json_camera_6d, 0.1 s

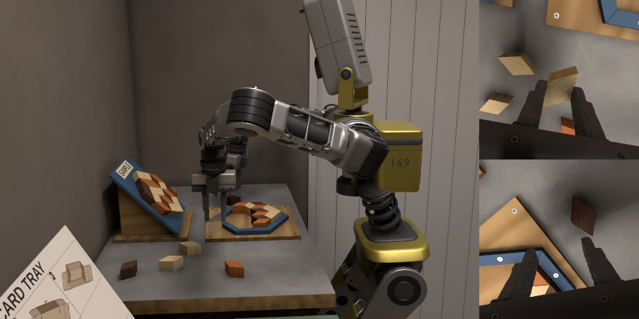R -19 93 1639, -6 97 25, 36 -22 91, 54. L -64 149 1287, 2 97 22, 100 -1 -4, 32. Base. Camera 538, -2 -97 -23
{"right": {"position": [-0.019, 0.093, 1.639], "rotation": [-0.931, -0.144, 0.337, 0.362, -0.216, 0.907], "gripper": 0.054}, "left": {"position": [-0.064, 0.149, 1.287], "rotation": [0.033, -0.225, 0.974, 0.999, -0.013, -0.037], "gripper": 0.032}, "base": [0.000, 0.000, 0.000]}

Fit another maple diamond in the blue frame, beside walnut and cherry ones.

{"right": {"position": [-0.022, 0.091, 1.654], "rotation": [-0.901, -0.136, 0.413, 0.434, -0.215, 0.875], "gripper": 0.054}, "left": {"position": [-0.037, 0.139, 1.330], "rotation": [-0.124, -0.220, 0.968, 0.992, -0.048, 0.116], "gripper": 0.028}, "base": [0.000, 0.000, 0.000]}
